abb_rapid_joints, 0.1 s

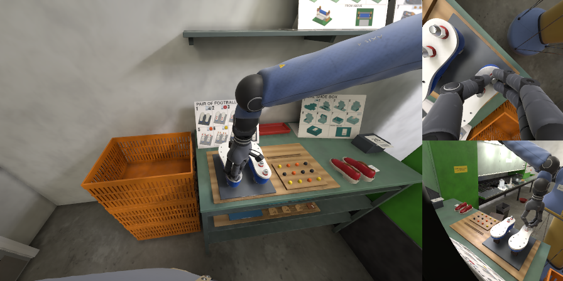R joints 118 13 -108 127 -65 15 44, 524 67 148, 0 0 -100, -93 37 0, 3, tips 0 -15 176, 15 8 177, -15 12 177. Torso joints 661. Base. Camera 136 28 638, 72 29 -64, 37 -93 0
MoveAbsJ [118.3,13.0,-107.9,126.7,-65.1,15.4,44.3], vmax, fine, tool0;
g_MoveTo 2.8;
Set_thumb [0.0,-15.1,175.7];
Set_index [15.2,8.1,176.6];
Set_middle [-15.2,12.4,177.5];
Set_torso [661.5];
Set_base [0.0,0.0,0.0];

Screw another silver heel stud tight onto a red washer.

MoveAbsJ [117.1,13.4,-106.9,126.7,-66.4,15.1,67.6], vmax, fine, tool0;
g_MoveTo 0.0;
Set_thumb [0.0,-4.6,170.9];
Set_index [15.2,1.3,173.7];
Set_middle [-15.2,4.2,174.7];
Set_base [0.0,0.1,0.0];
